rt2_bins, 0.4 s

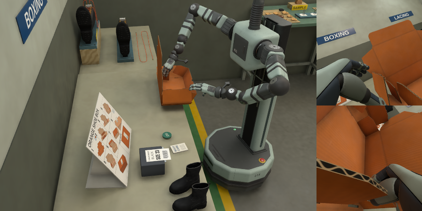R 486 -291 820, 34 -7 -94, 69 69 20, 0, tips 12 31 104, 18 40 105, 4 42 104, -10 45 101. L 446 107 928, 36 -69 -62, -73 21 -66, 81, tips 13 10 103, 18 -89 104, 3 -89 105, -11 -90 102. Base. Camera 1150 1420 1890, -27 -77 -58, -94 34 -1

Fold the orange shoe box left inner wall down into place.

0 128 128 128 128 128 128 255 128 128 128 128 128 128 128 128 128 128 128 128 128 112 89 116 127 133 1 128 128 128 128 128 128 128 128 128 128 128 128 128 128 128
